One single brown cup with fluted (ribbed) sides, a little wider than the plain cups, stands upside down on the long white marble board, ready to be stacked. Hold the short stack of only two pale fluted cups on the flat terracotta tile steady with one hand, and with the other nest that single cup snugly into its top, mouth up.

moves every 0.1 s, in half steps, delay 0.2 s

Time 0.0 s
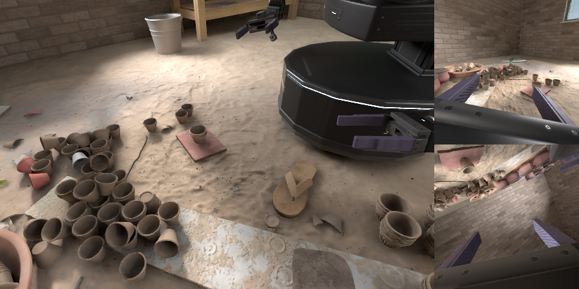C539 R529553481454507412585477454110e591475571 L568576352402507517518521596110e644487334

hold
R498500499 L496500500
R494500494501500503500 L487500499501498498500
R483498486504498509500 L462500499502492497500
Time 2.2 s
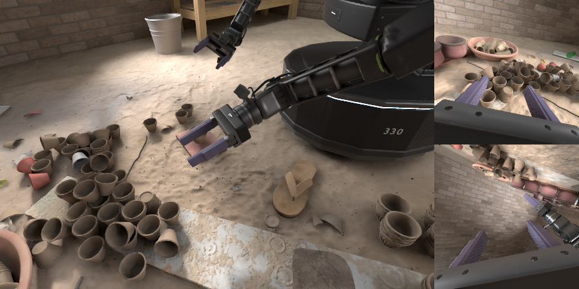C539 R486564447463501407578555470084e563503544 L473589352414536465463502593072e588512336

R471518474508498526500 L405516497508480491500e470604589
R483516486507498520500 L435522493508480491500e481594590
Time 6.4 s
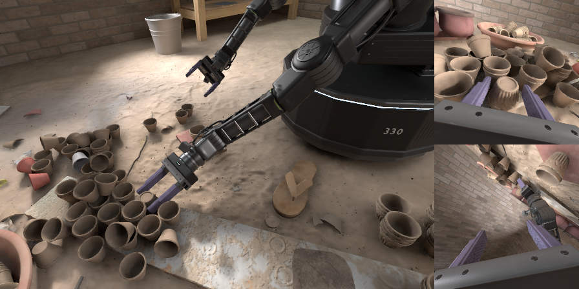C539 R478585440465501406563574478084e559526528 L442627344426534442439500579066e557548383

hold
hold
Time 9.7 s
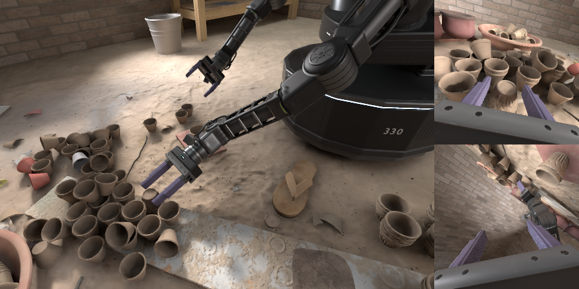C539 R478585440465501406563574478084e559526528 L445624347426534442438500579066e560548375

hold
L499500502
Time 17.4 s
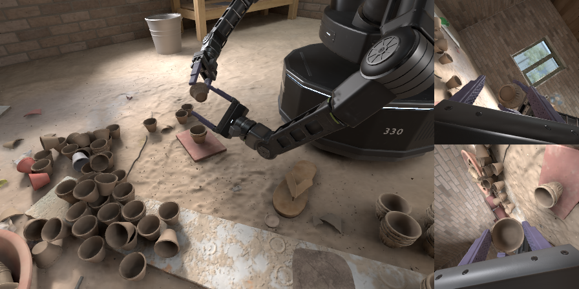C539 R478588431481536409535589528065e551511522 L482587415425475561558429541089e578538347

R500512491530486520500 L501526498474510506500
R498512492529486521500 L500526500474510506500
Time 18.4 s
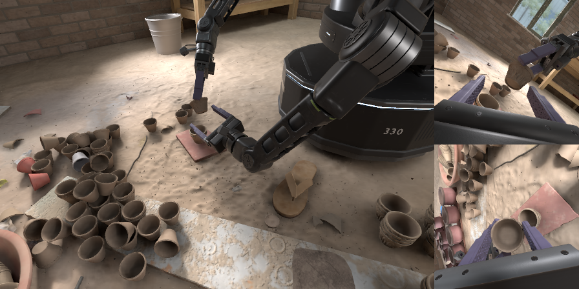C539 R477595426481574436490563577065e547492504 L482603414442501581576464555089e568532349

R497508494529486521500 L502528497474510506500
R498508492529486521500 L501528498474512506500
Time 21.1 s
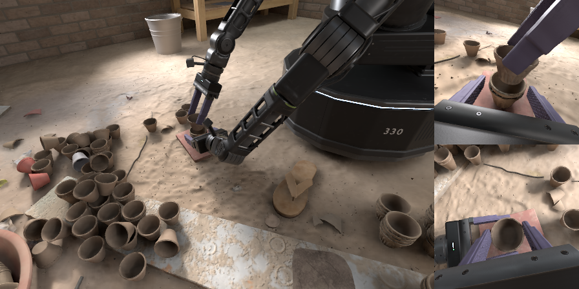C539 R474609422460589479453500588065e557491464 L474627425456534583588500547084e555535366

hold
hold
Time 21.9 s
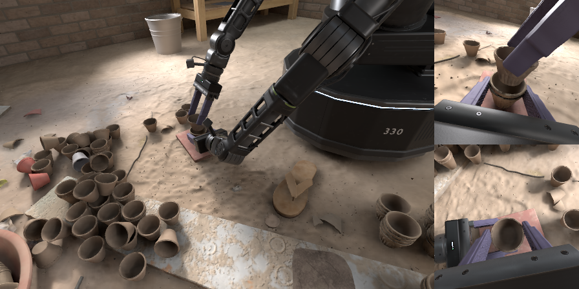C539 R474610422460589478452500588065e557492464 L475627425456534583588500547066e555535366

R499528502
R501526503
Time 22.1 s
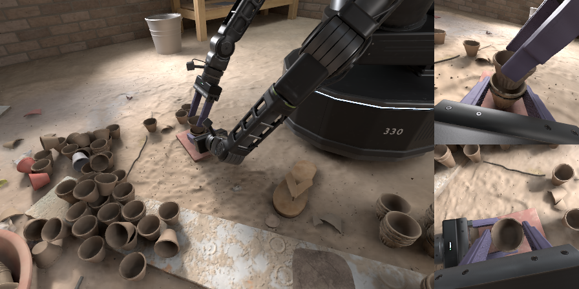C539 R474612422460589478452500588065e557494464 L475627425456534583588500547066e555535366

R502522501
R501518498
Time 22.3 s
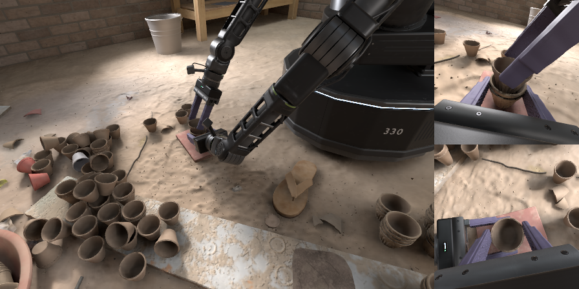C539 R474616422460589478452500588065e557497464 L475627425456534583588500547066e555535366

R500512500
R500506500
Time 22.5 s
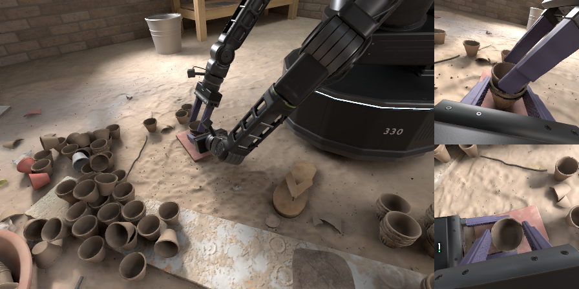C539 R474619422460589478452500588065e557500464 L475627425456534583588500547066e555535366

hold
hold
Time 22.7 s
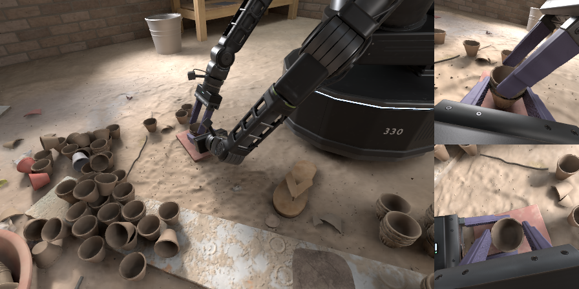C539 R474620422460589478452500588065e557502464 L474627425456534583588500547066e555535366

R502506501500500500513
hold
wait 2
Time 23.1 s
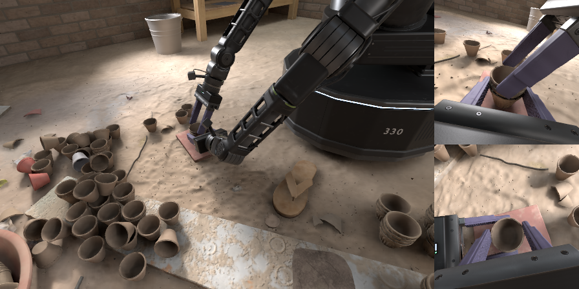C539 R474620422460589478452500588065e557502464 L474627425456534583588500547066e555535366

hold
hold
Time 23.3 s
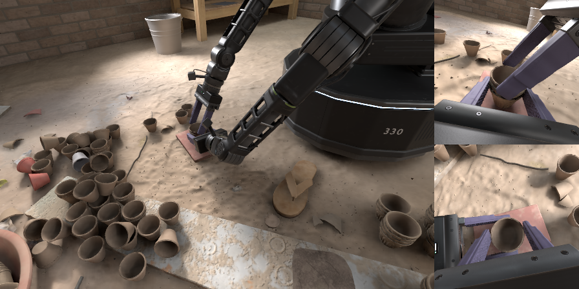C539 R474621422460589478452500588072e557502464 L474627425456534583588500547066e555535366

R499494502 L502498501500500500522
R502492501
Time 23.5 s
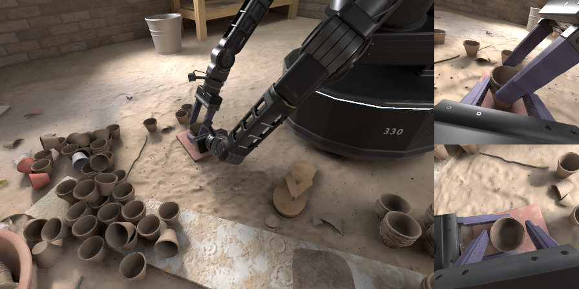C539 R474621422460589478452500588078e557503464 L474627425456534583588500547066e555535366

R503482502 L500498500
R505466503
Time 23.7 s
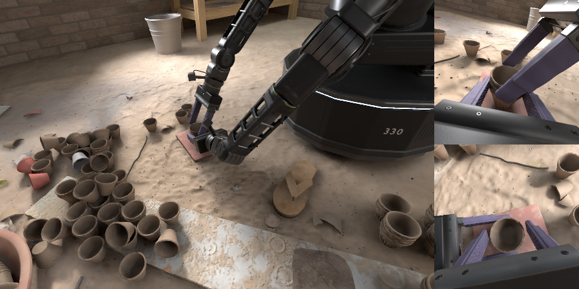C539 R474621422460589478452500588078e557503464 L475627425456534583588500547066e555535366

R509448505
R510436506
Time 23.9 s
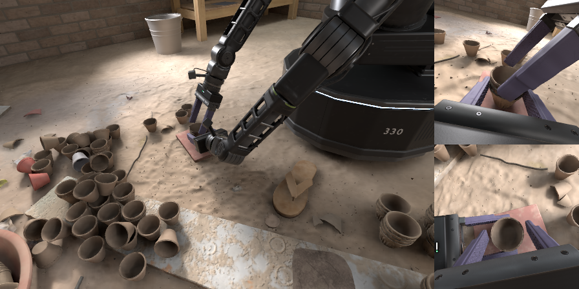C539 R475618422460589478452500588078e557500464 L475627425456534583588500547072e555535366

R512430507 L501496498
R512428507 L504494493
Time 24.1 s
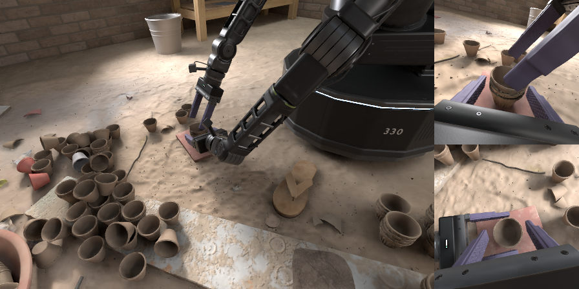C539 R476612423460589478452500588078e557494464 L475627425456534583588500547088e555535366

R512432507 L511490481
R509444508 L522482466
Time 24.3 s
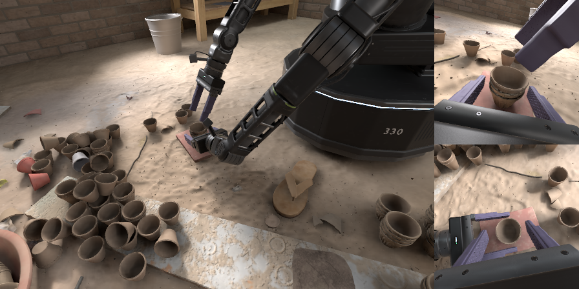C539 R477604423459589478452500588078e557485465 L475627425456534583588500547088e555535366

R506462506 L528470451
R502480504 L532460444
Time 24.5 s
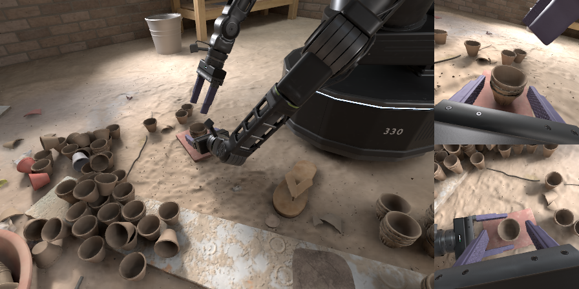C539 R478598424460589478452500588078e559478465 L476626422456534583588500547088e555534364

L533452447
R500496500 L529448454
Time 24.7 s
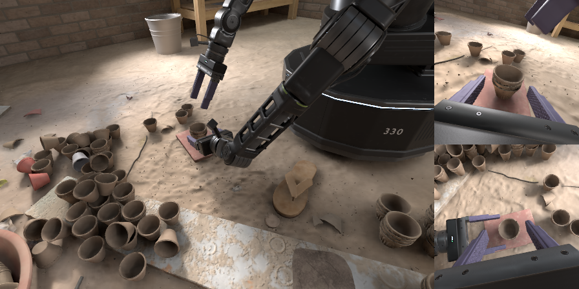C539 R479594425460589478452500588078e560474466 L479622416455534583588500548088e557530358

L520454465
L511472481
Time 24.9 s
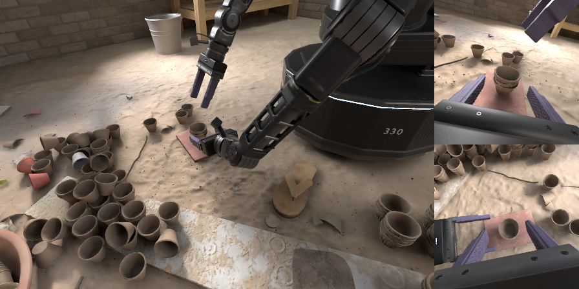C539 R479594425460589478452500588078e560473466 L483617410455534583588500548088e559524352

L506486494
hold
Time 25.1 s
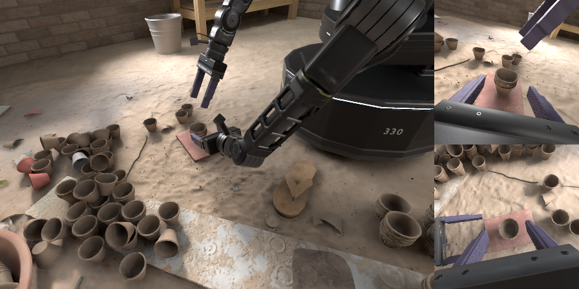C539 R479594425460589478452500588078e560473466 L484612407455534583588500548088e561519348

hold
hold
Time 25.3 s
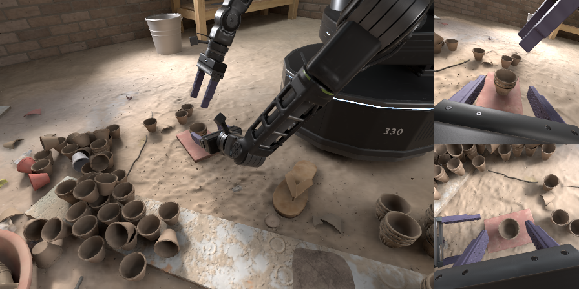C539 R479594425460589478452500588078e560473466 L485612406456534583588500547088e561518347

hold
hold
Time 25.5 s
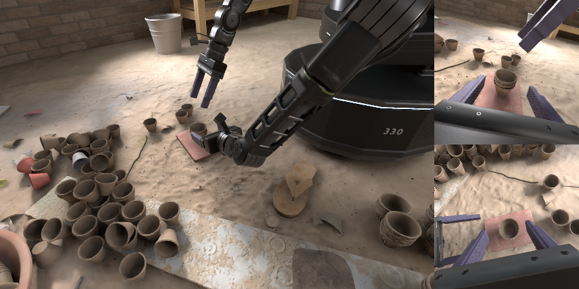C539 R479594425460589478452500588078e560473466 L485612406456534583588500547088e561518347

hold
hold
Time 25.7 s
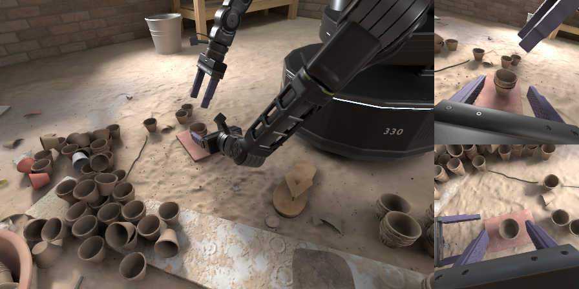C539 R479594425460589478452500588078e560473466 L485612406456534583588500547088e561518347

hold
hold
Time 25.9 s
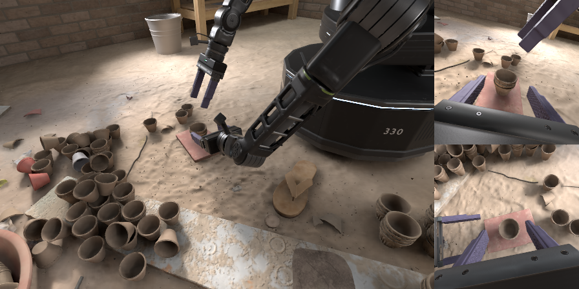C539 R479594425460589478452500588078e560473466 L485612406456534583588500547088e561518347

hold
hold
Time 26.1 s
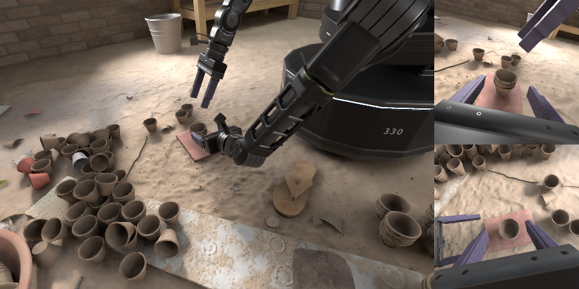C539 R479594425460589478452500588078e560473466 L485612406456534583588500547088e561518347

done
